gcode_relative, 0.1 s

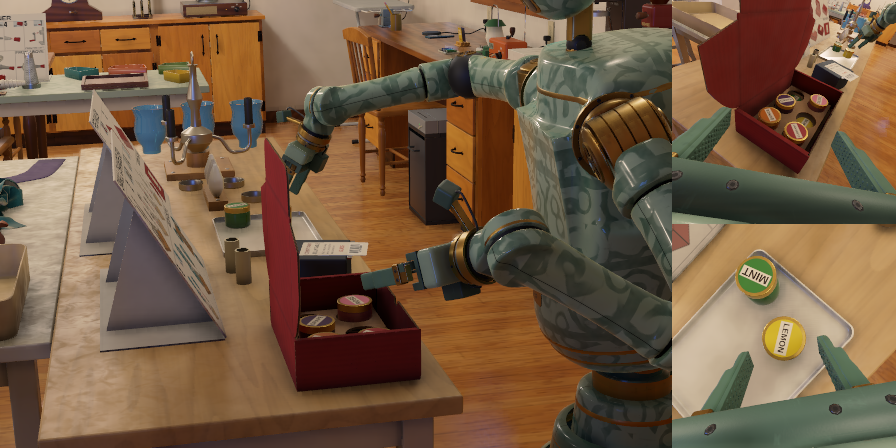R 558 -578 80, 42 -21 -88, -44 -90 0, 71. L 390 294 184, 55 -75 -36, -81 -59 -1, 110. Base. Camera 513 1667 630, -2 -96 -27, -100 3 -3

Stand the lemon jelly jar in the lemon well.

T1 G91 G1 X4.5 Y-2.0 Z-8.3
